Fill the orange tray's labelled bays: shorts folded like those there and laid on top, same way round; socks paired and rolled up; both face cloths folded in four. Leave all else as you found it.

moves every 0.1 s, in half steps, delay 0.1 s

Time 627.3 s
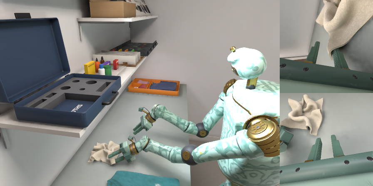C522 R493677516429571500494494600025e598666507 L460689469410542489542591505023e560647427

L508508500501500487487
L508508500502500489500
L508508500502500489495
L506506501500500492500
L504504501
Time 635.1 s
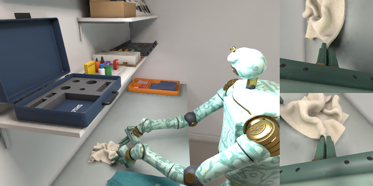C522 R471692504424565497451446569003e584654519 L463691470425556534551583477003e558654401

R503496504519478504500
R503496505521478504500
R503496505521478502500
R501496506521478502500
R501496504519480502500
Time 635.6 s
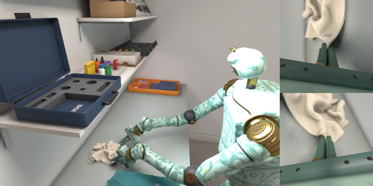C522 R471692505424565494440434546003e584653524 L463691470425556534551583477003e558654401

R503496504511488502500
R502498502504496501500
hold
hold
R511486502505488503500 L509482496505498493500
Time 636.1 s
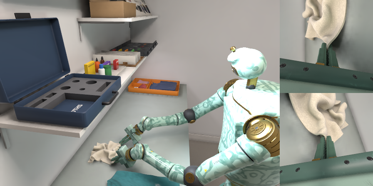C522 R471691506424564493438430536003e584652527 L463691470425556534551583477003e558654401

R522474506512474508500 L520464490509496486500
R529470510514470509500 L526456487510496482500
R528470508512472510500 L526458487509496484500
R531470504507480505500 L528462488506496489500
R535468499502490500500 L532464487503498493500e505506474
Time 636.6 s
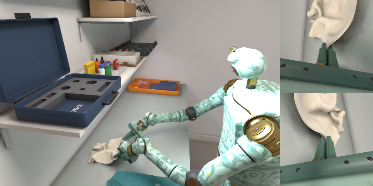C522 R478684507423561482437424515003e590654539 L469682466431563536562577486003e559656396

R538464496500494498500 L534462487501500496500
R538464496 L534464489499500496500
R536466499498498498500 L534466489
R536466499 L536466488499500496500
R538464496498498498500 L536464488
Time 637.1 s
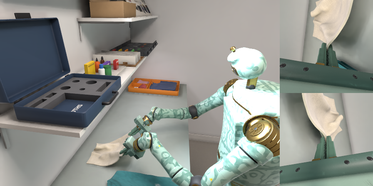C522 R486676507424561479436425514003e594655544 L477673463432564536564575486003e560657391

R538464496497498496500 L534464489
R538464496 L535466491500500498500
R536464495500500498500 L535466491497500496500
R536464495500500498500 L535464491
R538464494 L535464491500500498500
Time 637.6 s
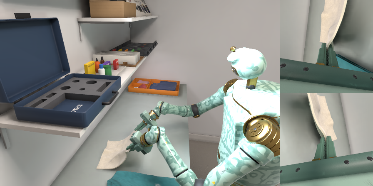C522 R497666505425562478434426515003e599655550 L487663460434566535566574485003e562659388

R538466494500500498500 L537466490500500498500
R538466494499500496500 L537466490
R536464495 L535464491499500496500
R535464493500500498500 L535464493
R538466494 L535464493
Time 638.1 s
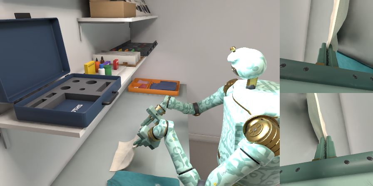C522 R506657504426563478433427515003e600654553 L496655458435567535567573485003e563660387

R536468495500500498500 L533466491500500498500
R522478496 L521478494
hold
hold
hold
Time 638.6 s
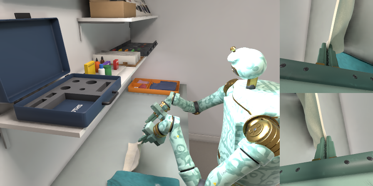C522 R511652503427564477432428515003e601652555 L501650457435568535568572485003e563660389

hold
hold
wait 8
R512480500 L512480498e499500515
R524462497 L522460496
R528454496502498500500 L527452494
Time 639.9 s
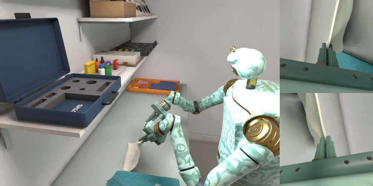C522 R514648502426564477433428515003e600651556 L504645456435568535568572485003e563660391

R527456494 L527454494
R525456495 L525454495
R526454497 L525454495
R528454496e483476506 L525454495e479478519
R526458497e482478504 L524456495498500498500e470470502
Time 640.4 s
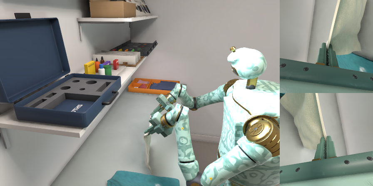C522 R520637501427564477432428515003e597646559 L510634455435568536568572486003e560657396

R516474497 L516474497e476476495
hold
L500498500
hold
hold
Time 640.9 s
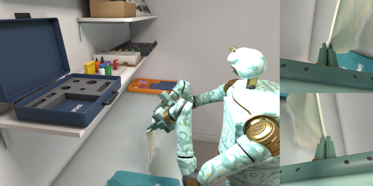C522 R523633501427564477432428515003e595643559 L513630454436568535568572485003e556653396

hold
hold
hold
hold
hold
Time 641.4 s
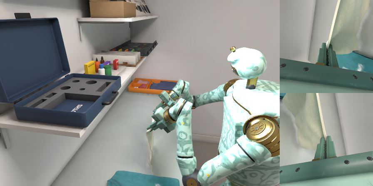C522 R523633501427564477432428514003e595643559 L513630454436568535568572485003e556653396

hold
hold
hold
B498498500
B494494500
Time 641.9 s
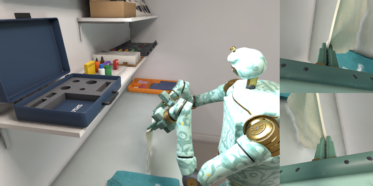C522 R523633501427564477432428514003e595643560 L513630454436568535568572485003e556653396

B490488500
L504498501 B486483500
B481479500
B478475500
B475470500
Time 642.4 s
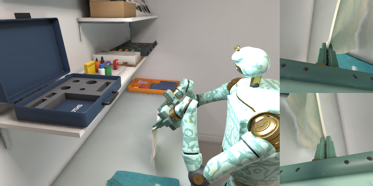C522 R533633508427564477432428514003e605643567 L523630462436568535568572485003e567653404

B471467500
B469464500
B467462501
L502498500 B466461501
B465460500
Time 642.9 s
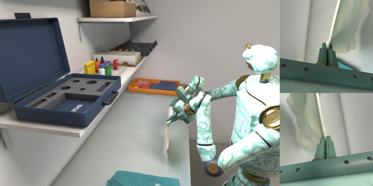C522 R551633522427564477432428514003e621643579 L541630476436568535568572485003e583653415

B465460500
B466460500
B467462500
B469464500
B471467500
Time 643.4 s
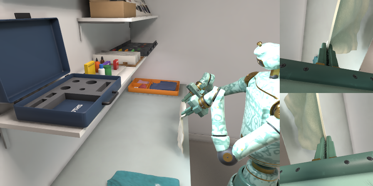C522 R576633540427564477432428514003e648643599 L566630494436568535568572485003e609653435

B474469500
B477473500
B481478500
B485482500
B489487500
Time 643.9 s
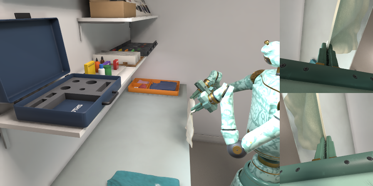C522 R590633551427564477432428514003e662643610 L580630504436568535568572485003e623653446

B493493500
hold
hold
hold
hold
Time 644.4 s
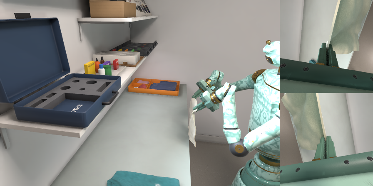C522 R592633552427564477432428514003e664643611 L582630506436568535568572485003e625653447

hold
hold
hold
hold
hold
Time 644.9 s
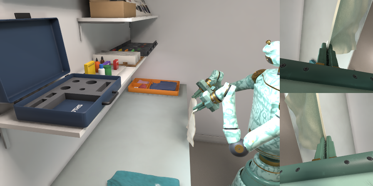C522 R592633552427564477432428514003e664643611 L582630506436568535568572485003e625653447

hold
E500508
E500525
E500538
E500536
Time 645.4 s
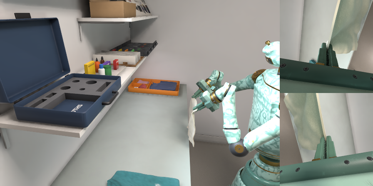C522 R592633552427564477432428514003e664643611 L582630506436568535568572485003e625653447

hold
hold
hold
hold
hold
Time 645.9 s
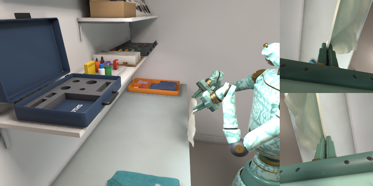C522 R592633552427564477432428514003e664643611 L582630506436568535568572485003e625653447

hold
hold
hold
hold
hold
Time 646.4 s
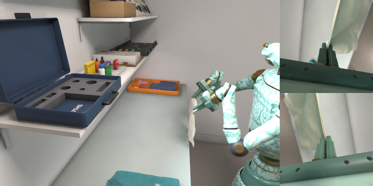C522 R592633552427564477432428514003e664643611 L582630506436568535568572485003e625653447

hold
hold
hold
hold
hold
hold
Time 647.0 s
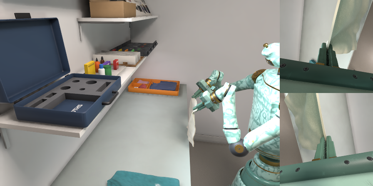C522 R592633552427564477432428514003e664643611 L582630506436568535568572485003e625653447

hold
hold
R524504489499500496500 L522504489499500496500e488486464
R547510480498500492500 L545510479498500492500e475466426
R554514477498502490500 L556514472498500490500e475456415
R549518478500502488500 L550520475498500488500e482460424
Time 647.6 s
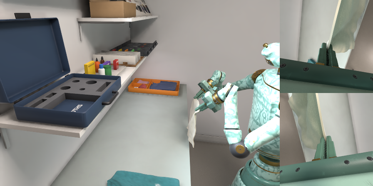C522 R597634550429566476430430515003e664643611 L586631504437570534569570485003e623650440

R535534483500500488500 L537536482498500488500e497476437
R522550487498500490500 L524550487498502488500e510498449
R516558489498500490500 L516556489500502488500e523518465
R514556489498500490500 L514558489500500488500e532532477
R514556491498500490500 L516558489498500490500e536536485
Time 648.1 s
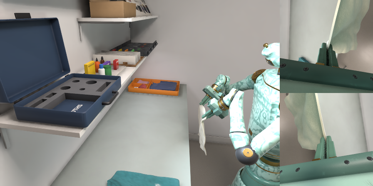C522 R605646545435572476424438517003e669648610 L595643499445576534576562484003e625649424

R514558491498500488500 L516556489496500491500e538536486
R509556492498500490500 L510556490498500490500
R503554493498500490500 L502556491498500488500
R493554495498500490500 L493554495498500490500
R484556499498500490500 L484554499498500490500
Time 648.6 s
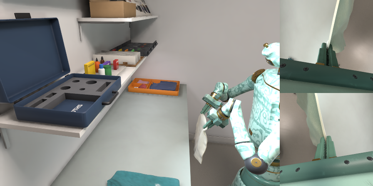C522 R607661543443578474418446518003e675655608 L597658496453582532582554482003e635657421

R482554500498500490500 L482554500498500490500
R482552500498500490500 L482554500498500490500
R478550500498500490500 L480552500498500490500
R472548504498500490500 L474546501498498492500e510512510
R465540507499500494500 L464538505501498494500e503510516
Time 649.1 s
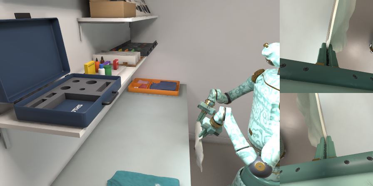C522 R602676543450582472413454519003e676658605 L591673496460587530587546481003e639660422

R457532509499500496500 L457532509501500494500
R451526510499500496500 L451526510499500496500
R449522510499500496500e477500478 L451524510499500496500
R447518513 L449520510
R445516511 L447516511
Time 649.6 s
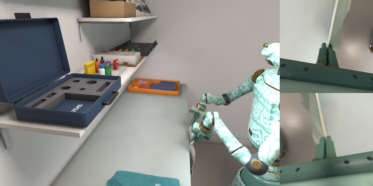C522 R589685545455584471411459519003e671658600 L579682499465589529589541481003e636660427

R443512512500502500500 L445512511500500500500
R446510513 L445510511
R444504514 L443504512
R441500512 L444498514
R441496512500500502500 L441496512
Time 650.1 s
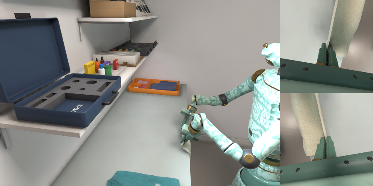C522 R576688548455585471411459519003e664655596 L566685502466589529589541480003e631657433

R441494512 L441496512
R441494512501500504500 L441496512503500504500
R446496513 L447496511
R467496507 L467496509
R488494502
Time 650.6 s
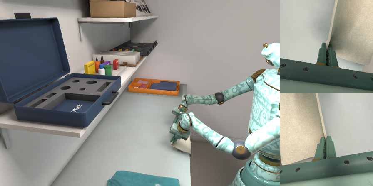C522 R560688552454584471411458519003e653649590 L550685505465589529589542480003e623650442

hold
hold
L500498500
R500500500
L500496500
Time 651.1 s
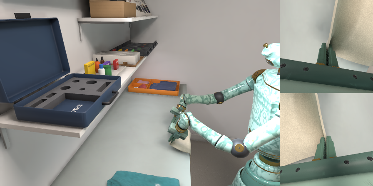C522 R559688552454584472411458519003e653648590 L549685506464589529589542481003e623650442

hold
hold
hold
hold
hold
